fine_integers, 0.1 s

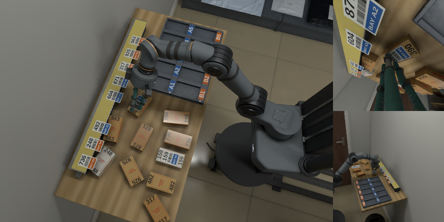R 692 -8 -5, 24 44 -87, -41 -76 -50, 29. Camera 516 374 1028, 3 -34 -94, -99 -10 0
69188,-843,-545,-25493,6405,-1753,2940

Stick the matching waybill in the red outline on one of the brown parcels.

69247,-1386,755,-25426,6514,-1760,2635
